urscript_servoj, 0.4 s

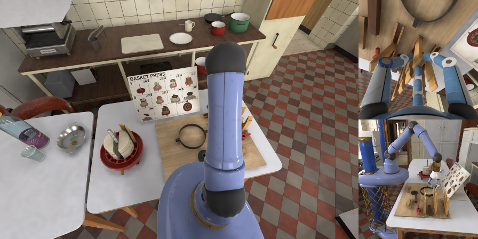R joints 7 39 -23 102 20 43 -39, 490 -193 151, 0 0 -100, 100 -1 0, 26, tips 0 -21 147, 18 10 147, -18 10 146. Torso joints 577. Base. Head -13 54. Camera 11 135 832, 57 -13 -81, -22 -97 0
servoj([0.1209, 0.6875, -0.3938, 1.7785, 0.3578, 0.7493, -0.6871])
rq_move(208)
set_thumb([0.000, -0.021, 0.147])
set_index([0.018, 0.010, 0.147])
set_middle([-0.018, 0.010, 0.146])
set_torso([0.577])
set_base([0.000, 0.000, 0.0000])
set_head([-0.2254, 0.9476])

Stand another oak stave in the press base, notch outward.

servoj([0.1215, 0.6880, -0.3926, 1.7804, 0.3585, 0.7456, -0.6888])
rq_move(225)
set_thumb([0.000, -0.016, 0.147])
set_index([0.014, 0.008, 0.147])
set_middle([-0.014, 0.008, 0.146])
set_torso([0.578])
